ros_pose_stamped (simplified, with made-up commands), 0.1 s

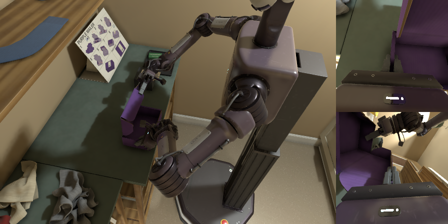R 515 -40 987, -4 100 0, -44 -2 90, 2. L 468 146 847, 67 3 -74, 5 -100 0, 9. Base. Camera 185 756 1823, 15 -64 -75, -96 -27 4
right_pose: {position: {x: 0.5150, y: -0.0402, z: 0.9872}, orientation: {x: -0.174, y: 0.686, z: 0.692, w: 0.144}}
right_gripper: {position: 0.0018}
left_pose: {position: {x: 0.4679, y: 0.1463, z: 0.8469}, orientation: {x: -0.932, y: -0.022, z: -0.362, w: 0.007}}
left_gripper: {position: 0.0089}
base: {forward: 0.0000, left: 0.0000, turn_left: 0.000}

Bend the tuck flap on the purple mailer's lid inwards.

right_pose: {position: {x: 0.5203, y: -0.0398, z: 0.9802}, orientation: {x: -0.250, y: 0.658, z: 0.670, w: 0.235}}
right_gripper: {position: 0.0008}
left_pose: {position: {x: 0.4670, y: 0.1469, z: 0.8418}, orientation: {x: -0.933, y: -0.020, z: -0.358, w: 0.007}}
left_gripper: {position: 0.0054}
base: {forward: 0.0000, left: 0.0001, turn_left: 0.000}
